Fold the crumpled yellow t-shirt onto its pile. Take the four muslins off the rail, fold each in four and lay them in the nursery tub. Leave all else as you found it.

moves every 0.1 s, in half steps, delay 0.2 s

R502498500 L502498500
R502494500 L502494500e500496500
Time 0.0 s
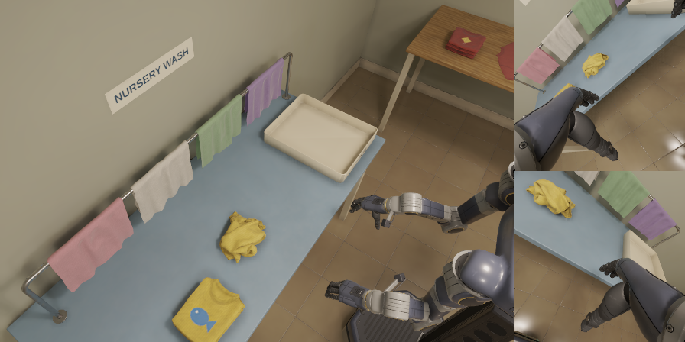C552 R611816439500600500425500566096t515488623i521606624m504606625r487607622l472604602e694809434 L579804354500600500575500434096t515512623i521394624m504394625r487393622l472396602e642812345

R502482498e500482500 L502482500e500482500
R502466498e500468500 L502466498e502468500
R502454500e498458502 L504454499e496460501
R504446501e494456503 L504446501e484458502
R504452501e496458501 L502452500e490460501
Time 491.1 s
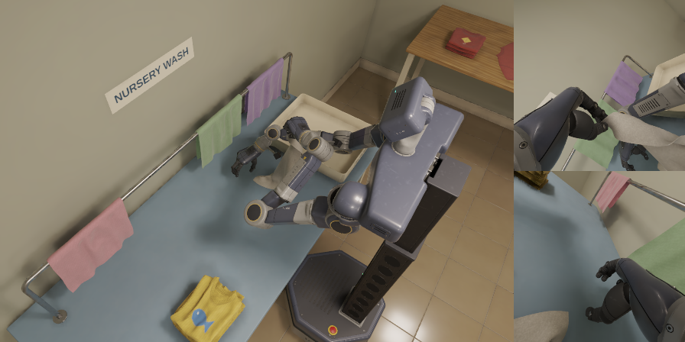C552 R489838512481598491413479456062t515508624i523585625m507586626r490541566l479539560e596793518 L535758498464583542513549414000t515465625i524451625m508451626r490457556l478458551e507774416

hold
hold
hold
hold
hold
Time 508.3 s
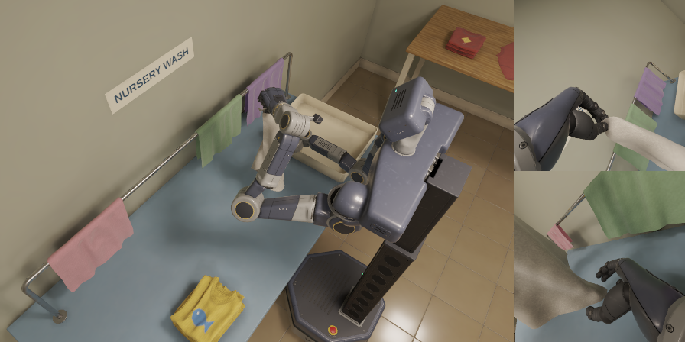C552 R517825503472534410405500530060t515509624i523584625m507584626r490540566l478539560e617810492 L510713485466582546509551415000t515465625i524451625m508451626r490457556l478458551e496747409

hold
hold
hold
hold
hold
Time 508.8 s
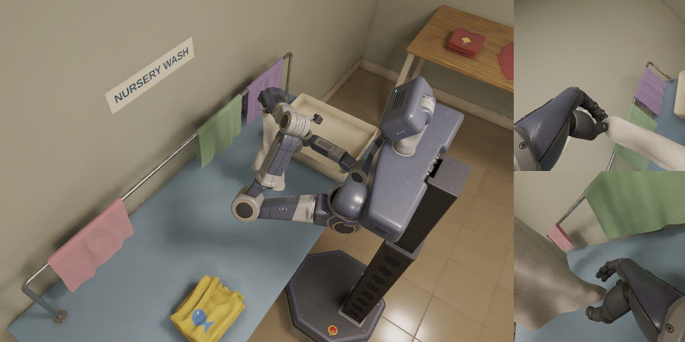C552 R517825503472534410405500530060t515509624i523584625m507584626r490540566l478539560e617810492 L510713485466582546509551415000t515465625i524451625m508451626r490457556l478458551e496747409

hold
hold
hold
hold
Rt500503500i500498500m500497500
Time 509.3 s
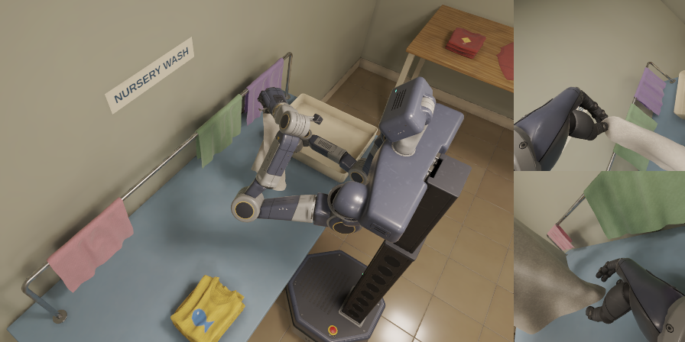C552 R517825503472534410405500530060t515509624i523584625m507584626r490540566l478539560e617810492 L510713485466582546509551415000t515465625i524451625m508451626r490457556l478458551e496747409

Rt500506500i500495500m500495500
Rm500495500
R500498498t500505500i500495500m500495500
Rt500504500i500495500m500495500
Rt500504500i500495500m500494500
Rt500504500i500495500m500494500
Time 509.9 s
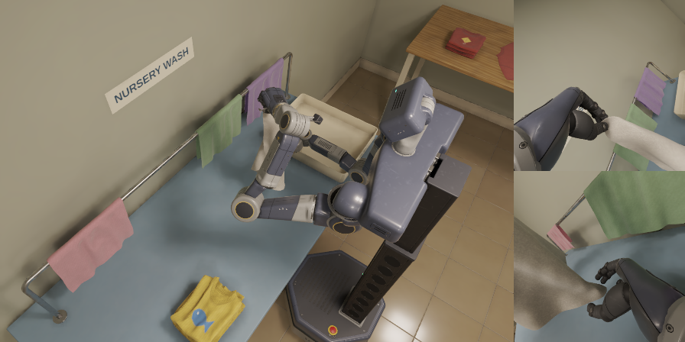C552 R517825503472534410405500530046t515516624i523577625m507577626r490540566l478539560e617810492 L510713485466582546509551415000t515465625i524451625m508451626r490457556l478458551e496747409

Rt500504500i500495500m500494500
Rt500504500i500495500m500494500
Rt500504500i500495500m500494500
Rt500504500i500495500m500494500
Rt500504500i500495500m500494500
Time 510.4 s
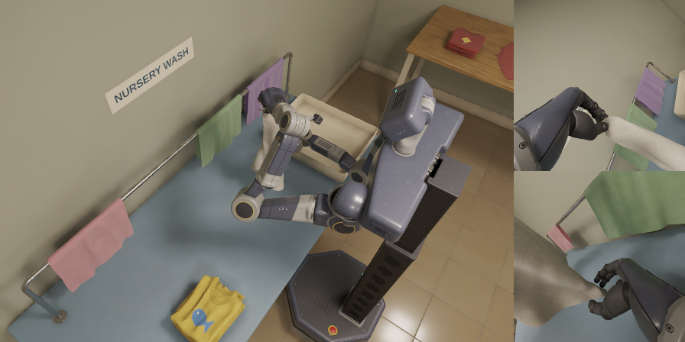C552 R517825503472534410405500530031t515522624i523569625m507567626r490540566l478539560e617810492 L510713485466582546509551415000t515465625i524451625m508451626r490457556l478458551e496747409

Rt500504500i500495500m500494500
Rt500504500i500495500m500494500
Rt500504500i500495500m500494500
Rt500504500i500495500m500494500
Rt500505500i500495500m500494500
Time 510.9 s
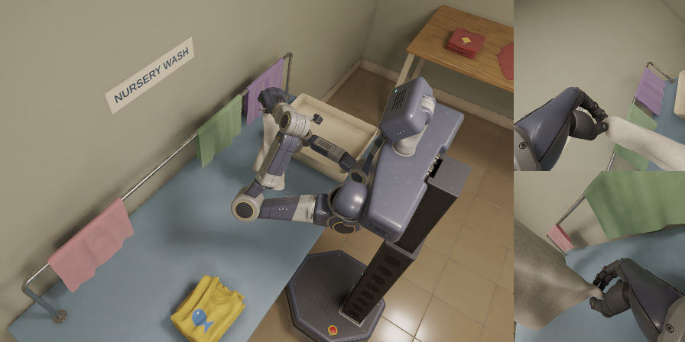C552 R517825503472534410405500530016t515528624i523561626m507558626r490540566l478539560e617810492 L510713485466582546509551415000t515465625i524451625m508451626r490457556l478458551e496747409

Rt500505500i500495500m500494500
Rt500505500i500494500m500494499
Rt500505500i500494500m500495499
Rt499505500i500494499
Rt500506500i500493499
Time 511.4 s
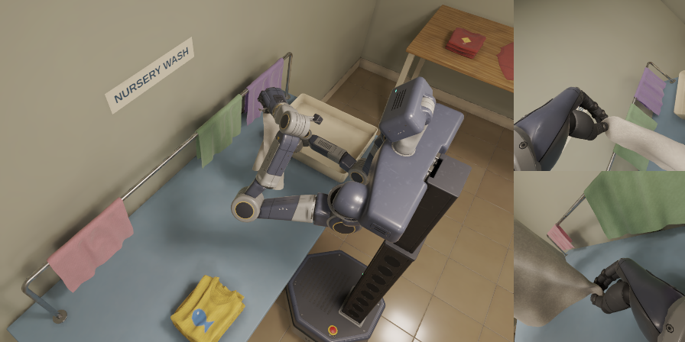C552 R517825503472534410405500530001t515535625i524553626m507549625r490540566l478539560e617810492 L510713485466582546509551415000t515465625i524451625m508451626r490457556l478458551e496747409

Rt500507499
Rt500506498i499497499m499496498
Rt501514496i498494498m499492496r500500498l501500498
Rt501520493i497492497m498489495r500500497l501500497
Rt502523492i497491496m498489494r500500497
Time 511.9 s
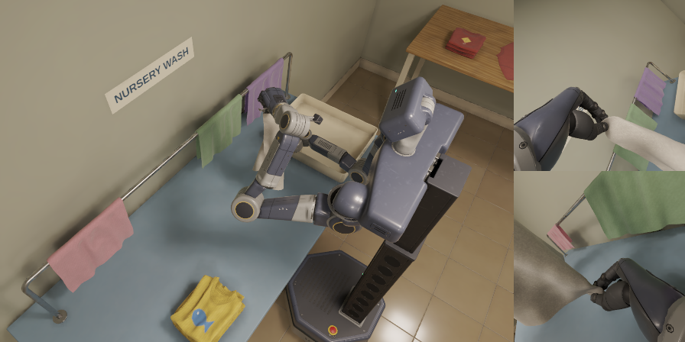C552 R517825503472534410405500530000t515535625i524549625m507549626r490540566l479539560e617810492 L510713485466582546509551415000t515465625i524451625m508451626r490457556l478458551e496747409

Rr500500497l501500497
Rr500500497
Rr500500497l501500498
Rr500500497l500500498
R500500498l500500498
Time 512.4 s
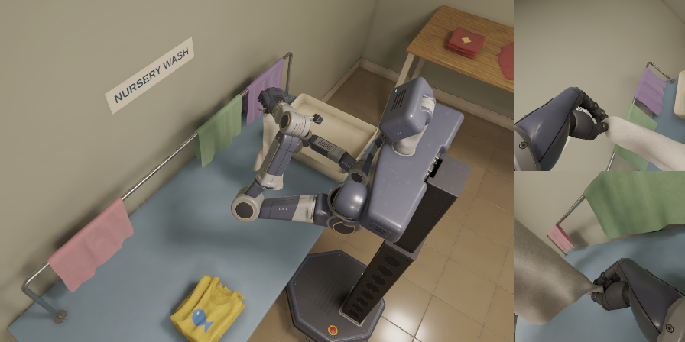C552 R517825503472534410405500530000t515538625i525550625m504546625r490540561l480539555e617810492 L510713485466582546509551415000t515465625i524451625m508451626r490457556l478458551e496747409

Rr500501497l500501498
R500498500l500501498
R500498500
Rr499501499l500501499
hold
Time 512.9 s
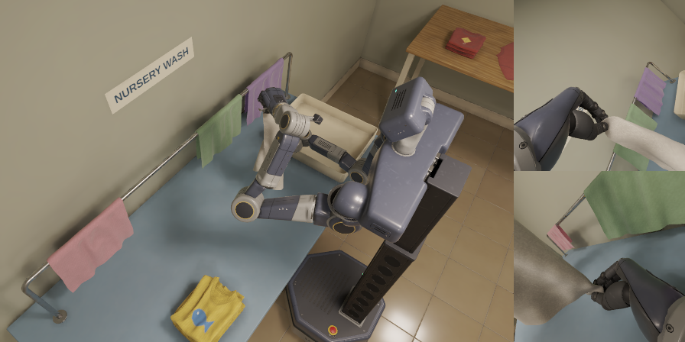C552 R517825503472534410405500530000t515538625i525550625m504546625r491541557l479540552e616810493 L510713485466582546509551415000t515465625i524451625m508451626r490457556l478458551e496747409

Rr500501499l500501499
Rr500502499l500501499
hold
R502496500502500500500 L501500496
R509480511510500499500 L485508480500500498500
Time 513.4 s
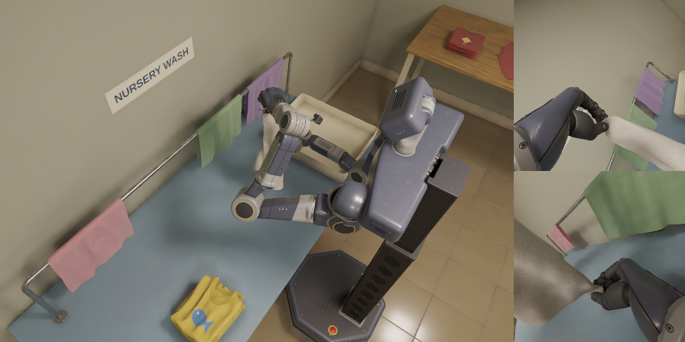C552 R517825503472534410405500530000t515538625i525550625m504546625r490543556l478542551e616810493 L510713485466582546509551415000t515465625i524451625m508451626r490457556l478458551e496747409

R515462524518502499500 L467516461499500496500
R518452529522502499500 L460520452499500496500
R518450529525502497500 L458524452499500496500
R516450530525502497500 L460526456499500494500
R516450528524502499500 L461528458499500494500
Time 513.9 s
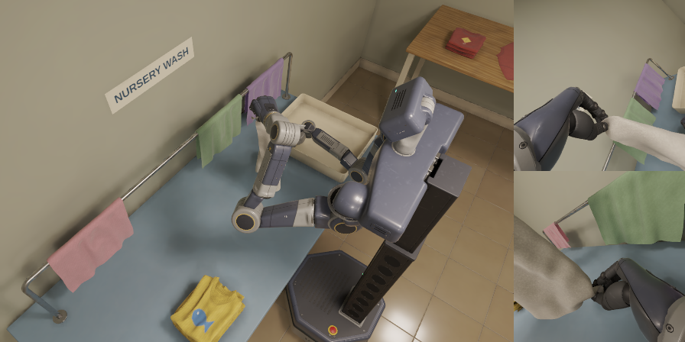C552 R520816509471549418405497531000t515538625i525550625m504546625r490543556l478542551e617809494 L501718476468583545510551414000t515465625i524451625m508451626r490457556l478458551e496755400

R516450528524502499500 L461530460499498496500
R514448528525502497500 L463530463499498496500
R515448526525502497500 L464532465499500494500
R513448526524502499500 L464534465499498494500e518538470
R513448526524500501500e487488533 L466534467497496494500e518532470
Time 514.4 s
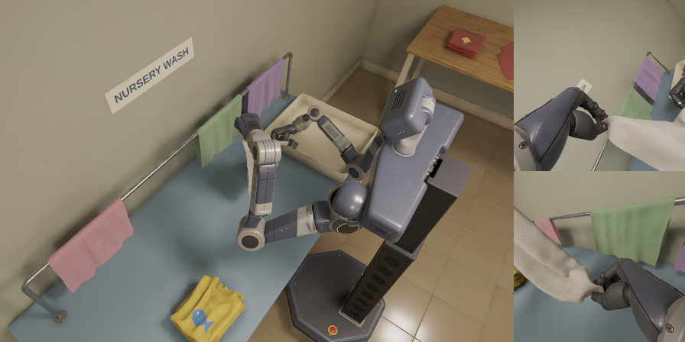C552 R524803518471568433406491532000t515538625i525550625m504546625r490543556l478542551e614808498 L490727465473585545513549414000t515465625i524451625m508451626r490457556l478458551e500767392

R513446526526498504500 L466536471497496492500e517528476
R513446526526498504500 L465540473497496492500
R511446524526498504500 L468542471495496493500
R511446524526498504500 L467544473495496491500
R509444523524498503500 L467546475497496492500
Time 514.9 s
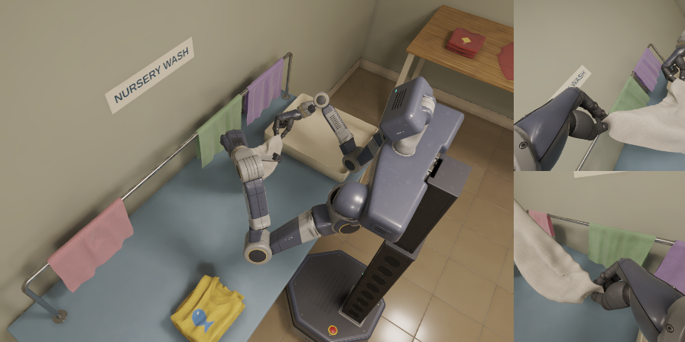C552 R526789526469582451406481528000t516538625i525550625m504546625r490543556l478542551e610804507 L480738457477588541520546413000t515465625i524451625m508451626r490457556l478458551e505775385

R509444523526498504500 L467548475497496492500
R509444523526498504500 L467550477495496491500
R509444523526498504500 L469552479495496493500
R507442523525498506500 L470552482497496494500
R507442523525498506500 L470556482497496492500
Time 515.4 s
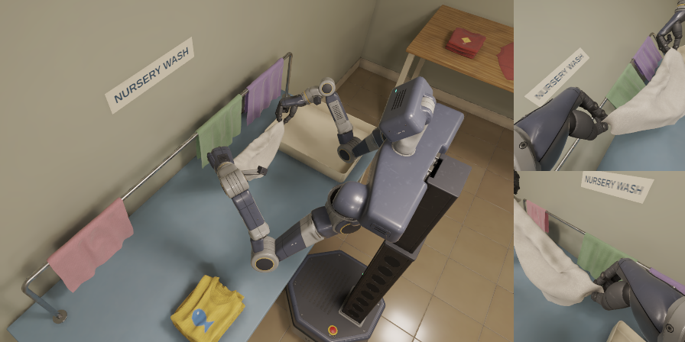C552 R528774533467590472406472520000t516538625i525550626m504546625r490543556l478542551e605798516 L471753450483591538527541413000t515465625i524451625m508451626r490457556l478458551e511783382

R507444521524498503500 L472554484497496492500
R504464513516500502500 L483534490497496495500
hold
hold
L504498501
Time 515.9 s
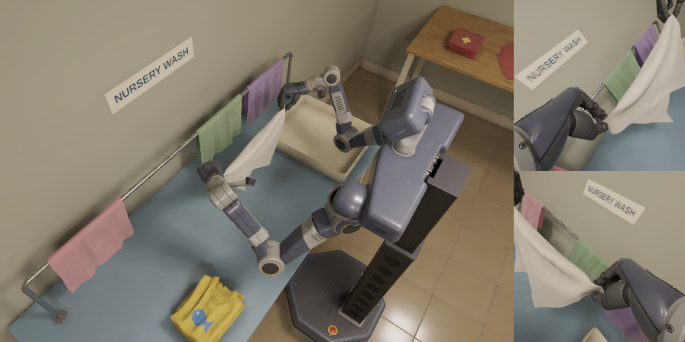C552 R529763538464593487407466514000t516538625i525550626m504546625r490543556l478542551e602792523 L464764447487593535532537413000t515465625i524451625m508451626r490457556l478458551e515787382

hold
hold
hold
L504496499
hold
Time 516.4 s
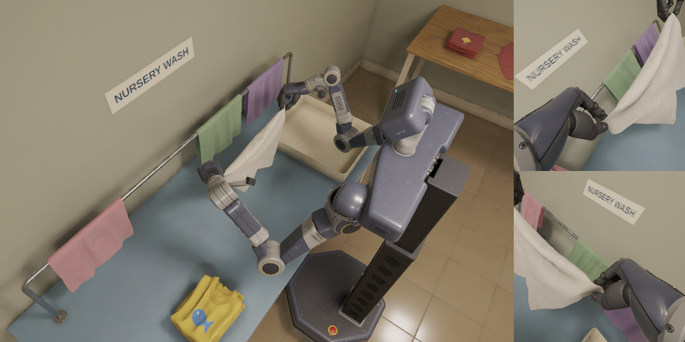C552 R529763538464593487407466514000t516538625i525550626m504546625r490543556l478542551e602792523 L465764447487593535532537413000t515465625i524451625m508451626r490457556l478458551e515787382

hold
L502498500
hold
hold
hold
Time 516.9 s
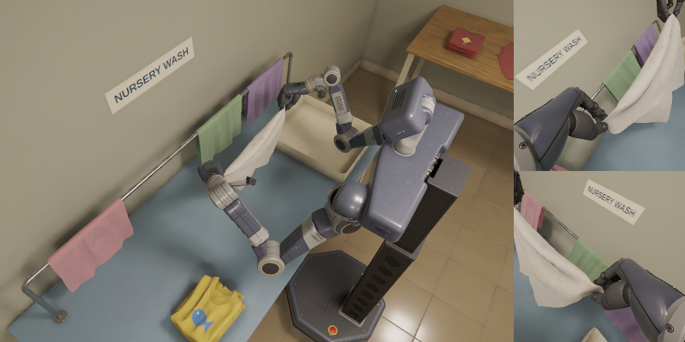C552 R529763538464593487407466514000t516538625i525550626m504546625r490543556l478542551e602792523 L465763447487593535532537413000t515465625i524451625m508451626r490457556l478458551e515787382

R496530499502498498500 L496534499502504500500
R490564499504494499500 L492570501504506501500
R488574496504494499500 L492580501504504501500
R492568497506494497500 L494574499504504503500
R495564495506494497500 L496568497504506503500
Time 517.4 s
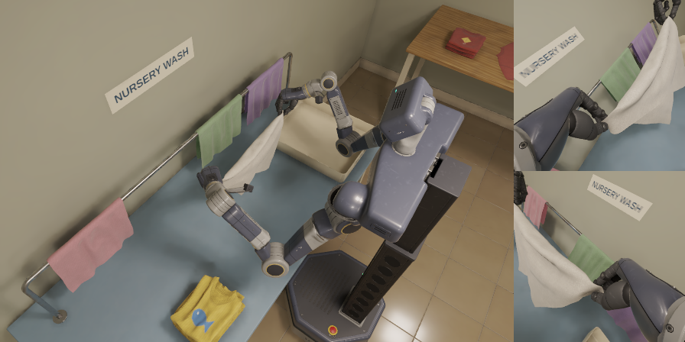C552 R527774538466593488406467511000t516538625i525550626m504546625r490543556l478542551e605797517 L463776447488592537529539413000t515465625i524451625m508451626r490457556l478458551e522794383

R495562495504494499500 L496560497502506500500e527520498
R497556494504494499500 L497552495502506500500
R499552492506496499500 L499544492504504503500
R504546488504498499500 L506536489502502502500
R515542482 L513530482500502500500
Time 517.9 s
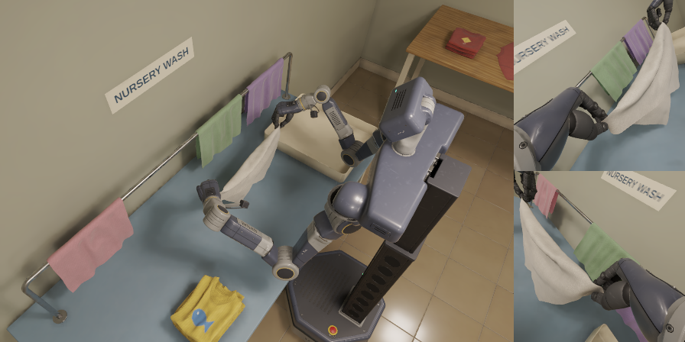C552 R525791537469595491405469504000t516538625i525550626m504546625r490543556l478542551e611803509 L462792447489591541524542413000t515465625i524451625m508451626r490457556l478458551e530800383

R530538472 L528524470
R542534461 L542522459
R548532456500498500500 L550518457
R550534457 L552516459
R548538460500500500500 L547516464
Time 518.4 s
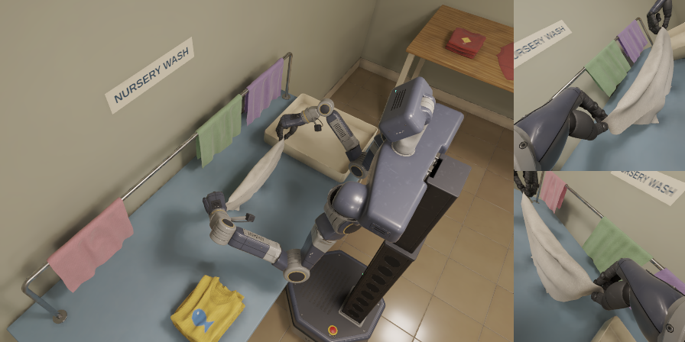C552 R533802528469595492405469503000t516538625i525550626m504546625r490543556l478542551e620809497 L470799438489590541523543413000t515465625i524451625m508451626r490457556l478458551e541805383

R543538466 L541516469
R541538465 L538514473
R541540465 L538512475
R541542465 L538510475
R539542467 L536510475
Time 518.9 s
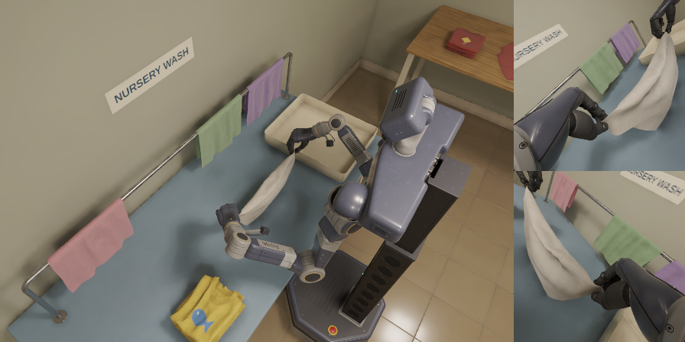C552 R545813518469595492405469503000t516538625i525550626m504546625r490543556l478542551e633811478 L481804430489591541523543413000t515465625i524451625m508451626r490457556l478458551e553809385

R535544468 L534510476
R530546472 L531508478
R526548473 L531508482
R524552473 L529508482
R522554473 L527506482
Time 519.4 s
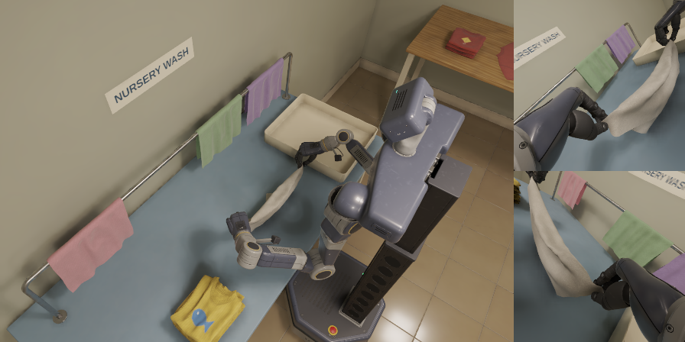C552 R554826510469595492405469503000t516538625i525550626m504546625r490543556l478542551e642808461 L490806423489590541523543413000t515465625i524451625m508451626r490457556l478458551e562811389

R520556472 L525506483
R518560474e515482466 L524506485
R513556478e510486471 L520504487
R508534487 L513502492
hold
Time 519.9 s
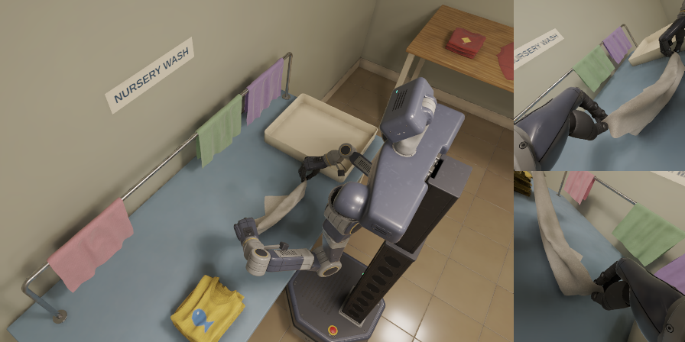C552 R558842503469595492405469503000t516538625i525550626m504546625r490543556l478542551e648803451 L496808419489591541523542413000t515465625i524451625m508451626r490457556l478458551e566812392

hold
hold
R504496501t501519493i496491497m501493496
Rt500506497i499502500m502504499r500499502l500499501
R504496501t500485500i502523502m503525502r500498506l501498505
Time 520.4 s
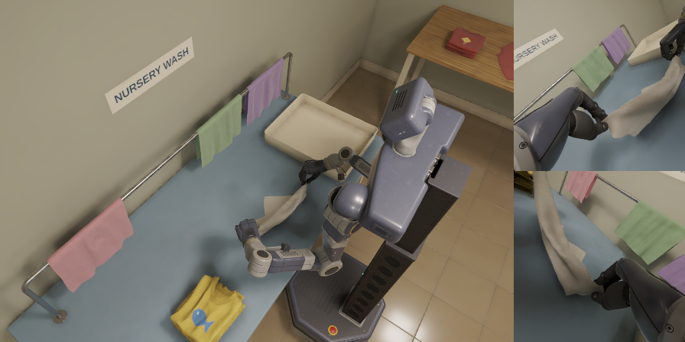C552 R559843502469595492405469503000t516538625i524550626m504546625r490543556l478542551e648803450 L497808419489591541523542412000t515465625i524451625m508451626r490457556l478458551e567812392

R506496503t499471500i502534501m502537501r500499506l501497506
R506496503t499470500i500525499r500499504l501499507
R506496503i498515498m500517499r500500502
R506496501t500494499r500500502
R504496501t500498500r500500502l500500501
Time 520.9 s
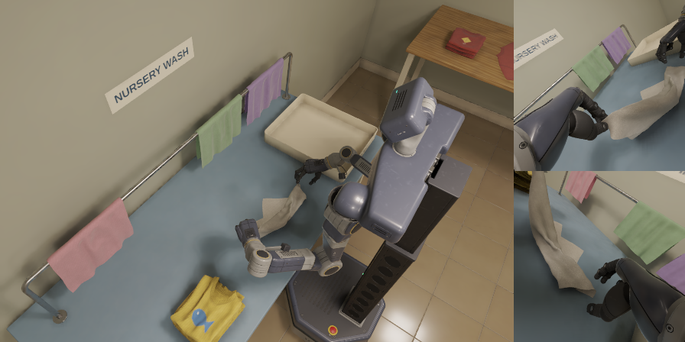C552 R559842503469595492405469503058t515510624i525582626m506584626r490541563l479539559e648802450 L497808419490591541523542412000t515465625i524451625m508451626r490457556l478458551e567812392

R504496501r500500502
R506496501
R506496501r500499501
R504496503r500499501
R504496503
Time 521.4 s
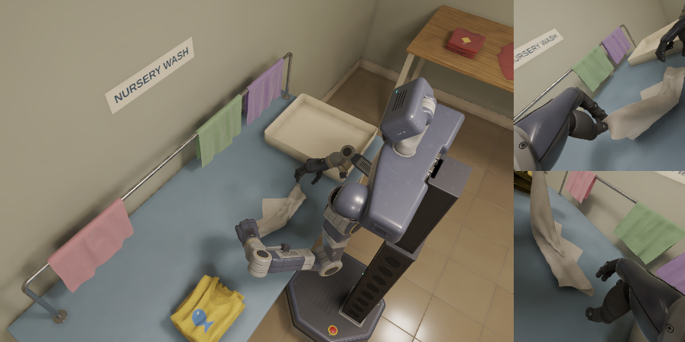C552 R560841503469595492405469503063t515508624i524585626m506586625r490541565l479539560e648802450 L497808419490591541523542412000t515465625i524451625m508451626r490457556l478458551e567812392

R506496501
hold
hold
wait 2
R510484501
R520466503
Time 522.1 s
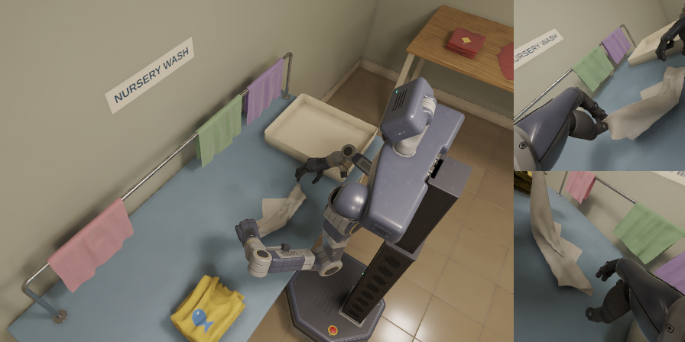C552 R561840504469595492405469503063t515508624i524585626m506586625r490540566l479539560e648802450 L497808419490591541523542412000t515465625i524451625m508451626r490457556l478458551e567812392

R524460503
R524462503
R522462503
R520466503
R514480502
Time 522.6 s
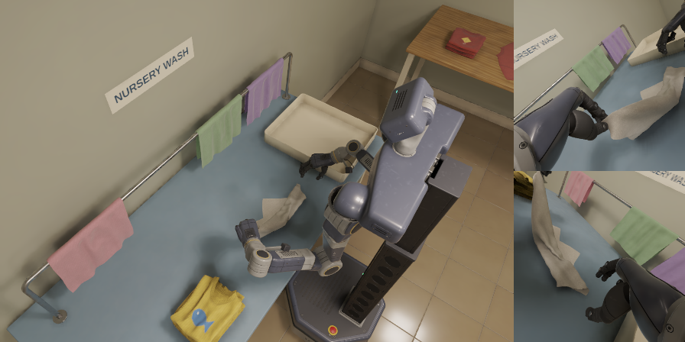C552 R566832504469595492405469503063t515508624i524586626m506586625r490540566l479539560e648801448 L497808419490591541523542412000t515465625i524451625m508451626r490457556l478458551e567812392

hold
hold
hold
hold
R473484492497496495500t500505500i500497500m500496500 L502496498
R444470484493492493500t500506500i500496500m500495500 L502494498
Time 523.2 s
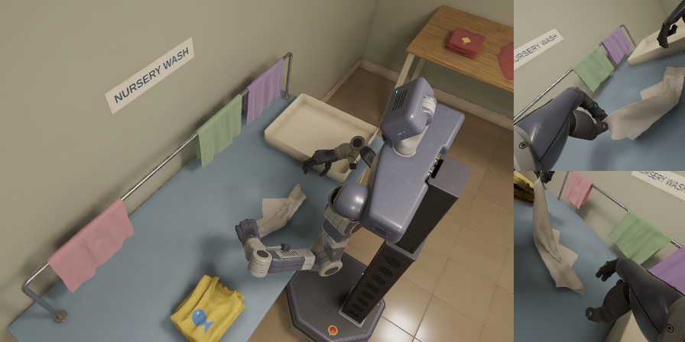C552 R568828505469595492405469503063t515508624i524586626m506586625r490540566l479539560e648801448 L497808419490591541523542412000t515465625i524451625m508451626r490457556l478458551e567812392

R434468481491492491500i500496500m500495500 L502494498
R436472479491492491500t500504500i500496500m500495500 L502494498
R437474477491492491500t500501500i500500499m500499500 L502494498
R439478477491492493500t500506499i500497499m500497499r500500499l500500499 L504494499
R439480475491492493500t500502500m500499500r500500501l501500500 L505494497
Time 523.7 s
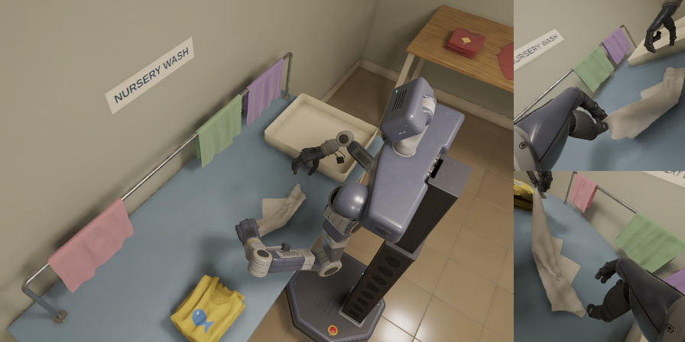C552 R551821499479596482403478498050t515514624i524580626m506579626r490540566l479539560e641810467 L497807418490591541523542412000t515465625i524451625m508451626r490457556l478458551e566812392

R439484473491492491500t500504500i500497500m500497499r500501500 L503494496
R441486474491492493500t500499500m500500501r500500501l500500501 L502494498
R441488474489492492500t500499500 L502494498
R443490472489492492500m500501500 L505494497
R444492470491492493500 L505494497
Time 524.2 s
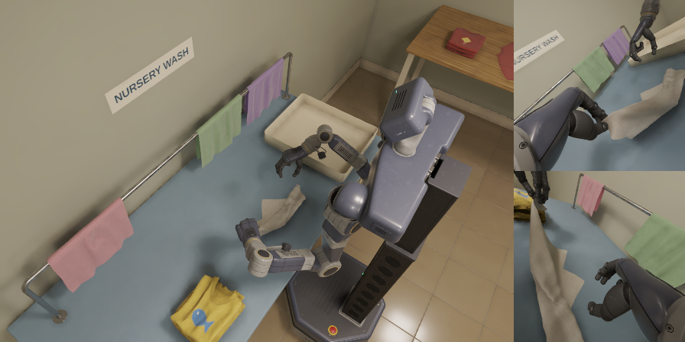C552 R534817492489595472401486491045t515517624i524577625m506578626r490540566l479539560e626811487 L497806418489591541523542412000t515465625i524451625m508451626r490457556l478458551e565812391

R446496468491492493500 L502494498
R446498468491492493500 L502494498
R446500466491494493500 L504494499
R448504467491496493500 L503494496
R448508465491496493500 L503494496
